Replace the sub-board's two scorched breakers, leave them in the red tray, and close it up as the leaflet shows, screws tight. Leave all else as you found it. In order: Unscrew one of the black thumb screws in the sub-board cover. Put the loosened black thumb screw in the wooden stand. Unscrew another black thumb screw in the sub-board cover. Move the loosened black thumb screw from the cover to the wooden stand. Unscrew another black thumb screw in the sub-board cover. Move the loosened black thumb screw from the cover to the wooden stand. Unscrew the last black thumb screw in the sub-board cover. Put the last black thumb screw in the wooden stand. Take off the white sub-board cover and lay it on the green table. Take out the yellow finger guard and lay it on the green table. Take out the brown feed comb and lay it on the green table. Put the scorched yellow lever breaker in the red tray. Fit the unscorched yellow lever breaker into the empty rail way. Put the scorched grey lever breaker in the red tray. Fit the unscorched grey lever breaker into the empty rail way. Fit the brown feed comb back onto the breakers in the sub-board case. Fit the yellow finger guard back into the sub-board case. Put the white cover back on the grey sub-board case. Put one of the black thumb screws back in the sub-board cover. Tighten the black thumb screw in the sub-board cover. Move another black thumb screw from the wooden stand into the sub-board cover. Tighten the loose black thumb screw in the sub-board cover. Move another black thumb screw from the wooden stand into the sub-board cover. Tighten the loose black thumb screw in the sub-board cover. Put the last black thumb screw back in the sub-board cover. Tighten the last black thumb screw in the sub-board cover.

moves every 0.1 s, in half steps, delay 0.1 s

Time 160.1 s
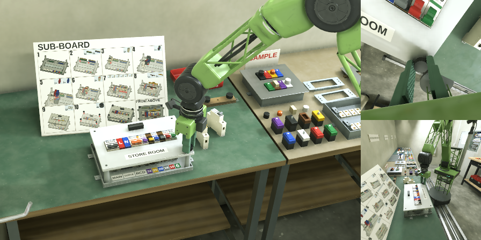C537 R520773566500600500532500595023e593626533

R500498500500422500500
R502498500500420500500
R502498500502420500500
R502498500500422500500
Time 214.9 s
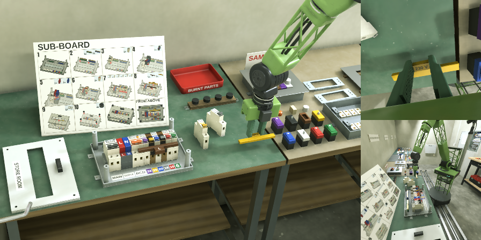C537 R575787599495600500594504533029e617623560

R500526500
R500510500
hold
hold
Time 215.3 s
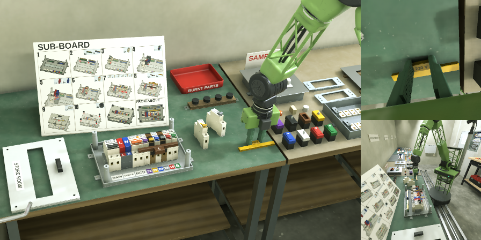C537 R575792599496600501594504533029e615625562

R500500500
hold
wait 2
R500500500500500500510
R500500500500500500507
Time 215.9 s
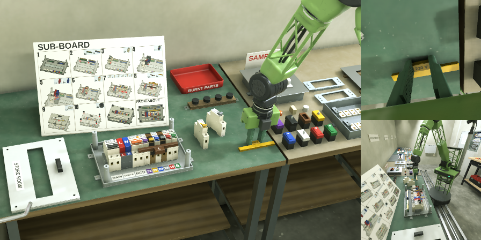C537 R575792599496600501594504533029e615625562

hold
hold
hold
hold
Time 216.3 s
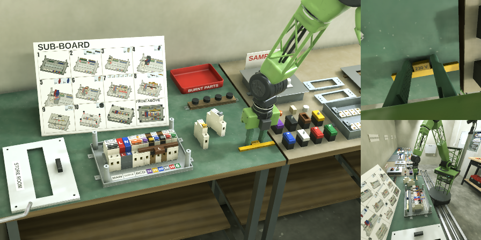C537 R576792599496600501594504533036e615625562

R498476502
R496450499
R491426494
R479416491
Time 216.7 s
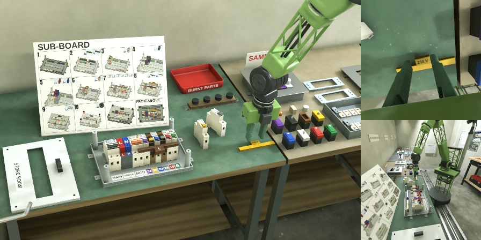C537 R574782598495600501594504533036e620619556

R461418483498500498500
R442430475
R423452470
R416468465
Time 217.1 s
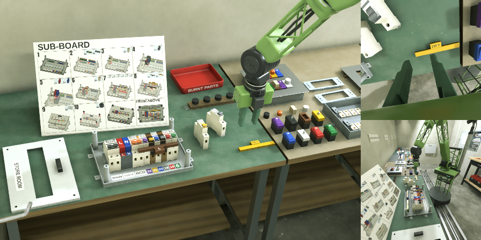C537 R562766593497600501594503533036e622614545

R410484463500500498500
R410488463
R408490463
R410490463
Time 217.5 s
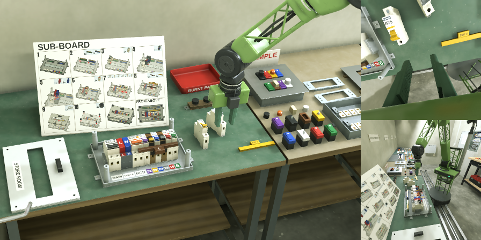C537 R542763585498600501594502533036e612617540

R410490461498500500500
R408492463498500500503
R408490463500500500503
R410490461
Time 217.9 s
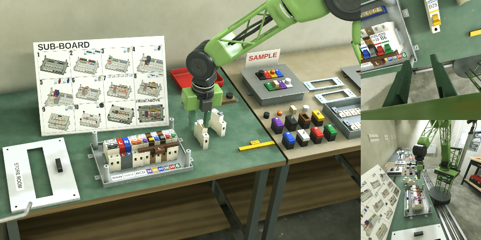C537 R522760577499600501595501533039e601622536

R410492461500500500500
R412500464
R423528468498500500500
R440552476
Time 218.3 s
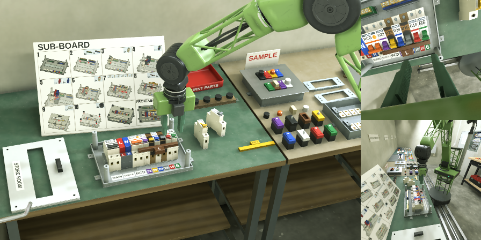C537 R503762568500600500595500533039e589629532

R466560488500500500500
R489550493
R500528498
hold
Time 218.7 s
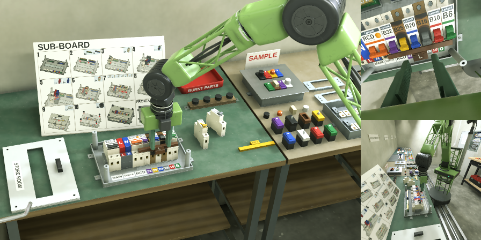C537 R499772567500600500595500533039e582635533

hold
hold
R500510500
R500520500
